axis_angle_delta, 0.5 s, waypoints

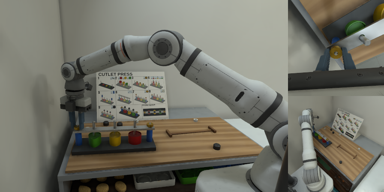R 481 567 118, 0 0 -100, -49 -87 0, 27. Base. Camera -292 488 469, 93 -24 -29, -24 -97 3

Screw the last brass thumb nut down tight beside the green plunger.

position: 0.2 0.0 0.1; rotation: 0.00 0.00 1.00 6.8; gripper: 4.2
